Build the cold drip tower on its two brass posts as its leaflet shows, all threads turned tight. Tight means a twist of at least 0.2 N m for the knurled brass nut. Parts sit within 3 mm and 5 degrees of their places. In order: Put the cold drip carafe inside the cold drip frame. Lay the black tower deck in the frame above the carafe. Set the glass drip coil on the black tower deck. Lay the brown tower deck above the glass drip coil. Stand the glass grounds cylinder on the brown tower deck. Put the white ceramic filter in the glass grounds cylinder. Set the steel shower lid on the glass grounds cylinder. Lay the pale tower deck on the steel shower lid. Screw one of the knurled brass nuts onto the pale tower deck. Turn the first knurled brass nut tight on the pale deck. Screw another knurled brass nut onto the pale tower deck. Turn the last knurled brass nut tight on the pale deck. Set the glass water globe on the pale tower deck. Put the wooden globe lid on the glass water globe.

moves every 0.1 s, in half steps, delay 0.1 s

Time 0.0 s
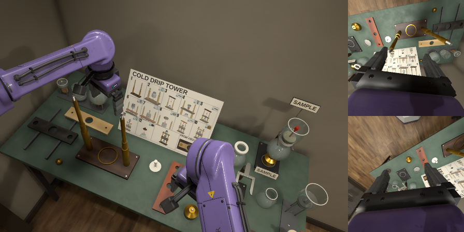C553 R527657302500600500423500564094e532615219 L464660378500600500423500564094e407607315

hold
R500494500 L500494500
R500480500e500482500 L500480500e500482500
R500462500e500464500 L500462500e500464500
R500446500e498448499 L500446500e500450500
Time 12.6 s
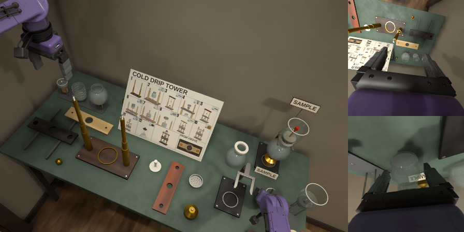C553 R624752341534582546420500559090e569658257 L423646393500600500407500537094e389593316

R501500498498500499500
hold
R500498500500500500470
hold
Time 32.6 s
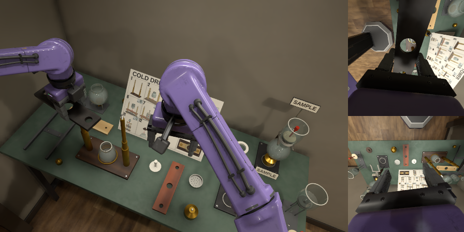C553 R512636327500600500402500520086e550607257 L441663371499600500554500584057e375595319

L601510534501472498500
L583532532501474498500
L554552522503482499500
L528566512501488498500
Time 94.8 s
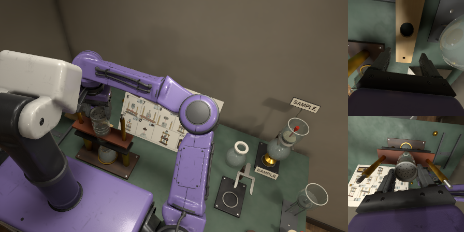C553 R454680381500600500401500511059e528621340 L439746422500600500544500590076e372652389

hold
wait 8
R500500500
R499504502
R499508502498502499500
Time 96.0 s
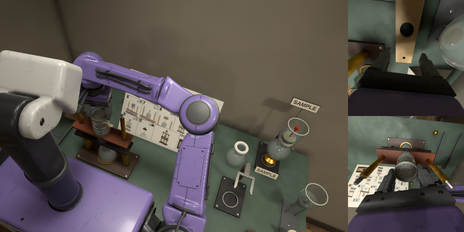C553 R455681381500600501401500511059e528621341 L439746422500600500544500590076e372652389

R499512502
R502512501
R502512501
R502512501
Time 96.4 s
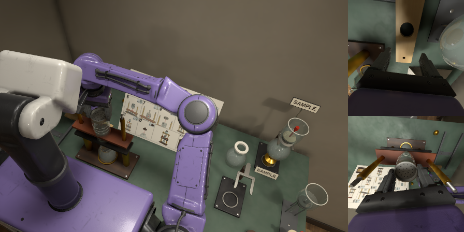C553 R454683381500600500401500512059e528621341 L439746422500600500544500590076e372652389

R500514500
R500514500
R498514499
R501510498
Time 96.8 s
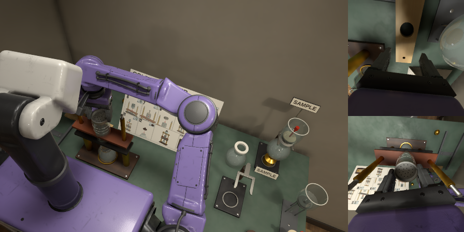C553 R455685381500600500401500512059e528622341 L439746422500600500544500590076e372652389

R501508498
R500506500
R500504500
hold
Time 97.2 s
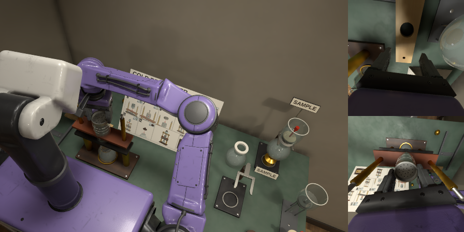C553 R454687381500600500401500512059e528623342 L439746422500600500544500590076e372652389

R500500500
hold
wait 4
R500500500500500500515 L500506500500498500500
L501516498500496500500
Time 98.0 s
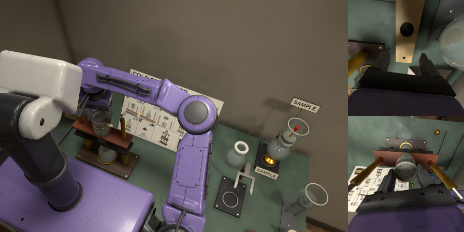C553 R454687381500600500401500512064e528623342 L439746422500600500544500590076e372652389

R500494500 L500536496500494500500
R502486501 L500552496500492500500
R510468503 L499556497500492500500
R520450505 L499548497
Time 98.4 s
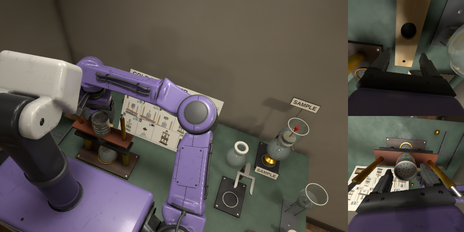C553 R455685381500600500401500512074e528622341 L439752421500600500540500592076e373654390

R545432506e531474479 L501530498
R571420505e550472469 L501516498
R602416497e573472459
R620416489500502500500e582470446 L500500500500498500470
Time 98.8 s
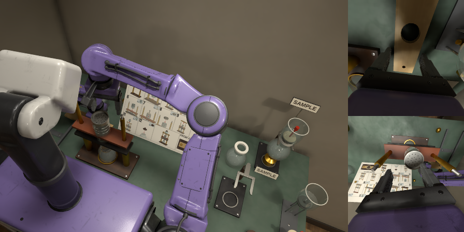C553 R463673383500600500401500512074e533618338 L439758421500600500539500592076e376657391

R629418481498504499500e589472436
R633420476498506499500e585474430
R635422472498506499500e581478425
R637424469498506499500e574484421
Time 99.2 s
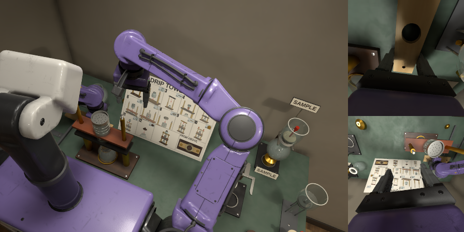C553 R487658380499600500401499514074e549613327 L439758421500600500538500593057e376657391

R639428465498506499500e568488419
R637430464e559492419
R632434464499504497500e550494423 L500494500
R623440468499504497500e539496430 L500488500
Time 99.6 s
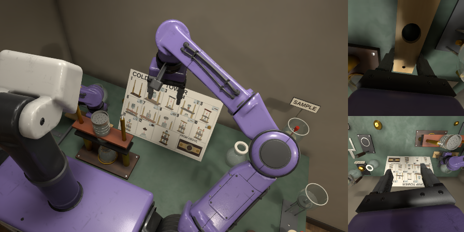C553 R511645374499600501401499517074e562611313 L439758421500600500538500593057e376657391

R599450474e527498446 L500472500
R572464480498504499500 L500458500
R542480488 L500454500
R521490496 L500458500e485488494
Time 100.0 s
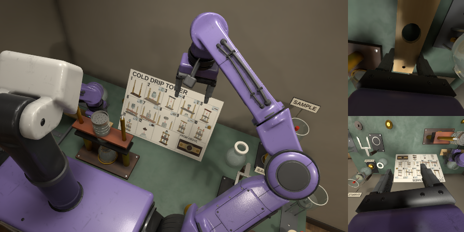C553 R528637370499600501402499519074e568610302 L439753421500600500538500593057e374655390

L498474499e487496495
R502500501 L500486500e497496498
Le500498500
hold
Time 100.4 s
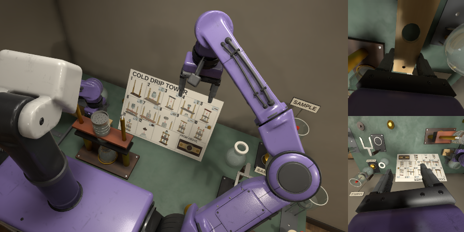C553 R530636370500600500402500520074e569610301 L439748421500600500538500593057e372653389

hold
hold
hold
L501490498
L502476497500498500500
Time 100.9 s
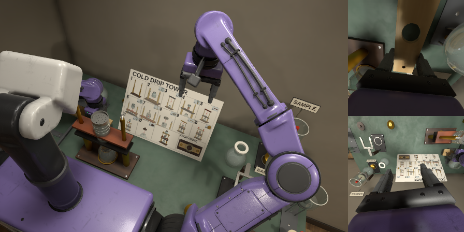C553 R530636370500600500402500520074e569610301 L439748421500600500538500593057e372653389

L508448491502494501500
L514420485500488500500
L521388480500486500500
L529368475500486500500e491446488
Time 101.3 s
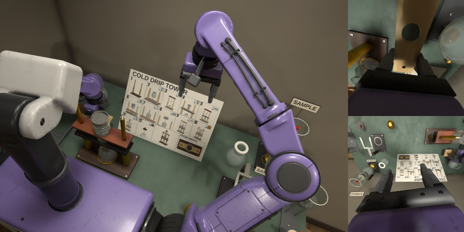C553 R530636370500600500402500520074e569610301 L441738419500600500533500594057e371649388

L533356471499488502500e495444488
L537352468499492502500
L541352466497494501500
L544352465
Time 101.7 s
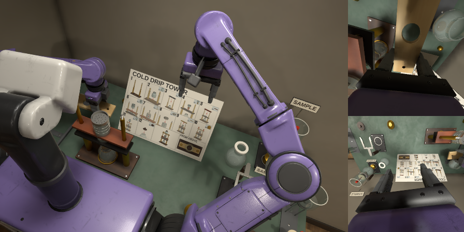C553 R530636370500600500402500520074e569610301 L447712414500600501527499596057e370639386

L546352465e527430486
L546352465500500500500e528434484
L546360457
L543368446498502499500
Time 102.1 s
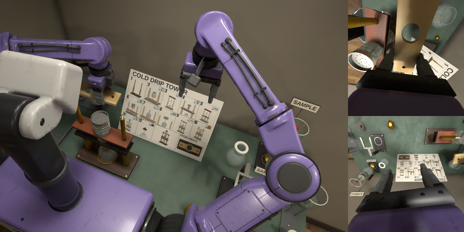C553 R530636370500600500402500520074e569610301 L455686408501600500525499597057e374627383

L542388425498506496500
L541410403497510494500
L537434385497514494500e510464478
L533454380497516494500
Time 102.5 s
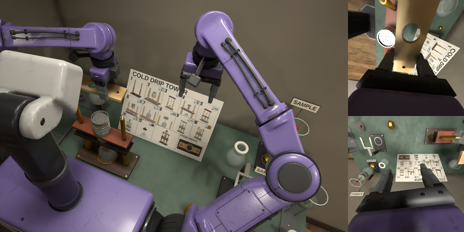C553 R530636370500600500402500520074e569610301 L462667394504600500529499596057e378615379

L527476398497514494500
L520494423496512495500
L513506454
L506512478
